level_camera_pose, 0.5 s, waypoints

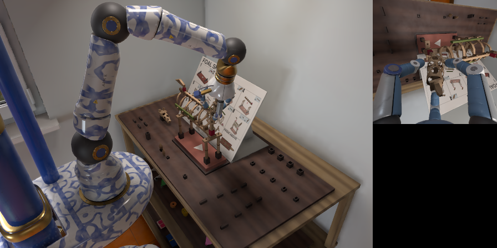R 64 545 862, -17 93 31, 1 -31 95, 48, tips 0 -32 146, 28 16 146, -28 16 146. Base. Camera 833, -3 57 82, 100 6 0
R516636465483593531501469595048t500500500i500500500m500500500 B500500500

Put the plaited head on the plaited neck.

R516616464483593532501467595049t500499500i501500500
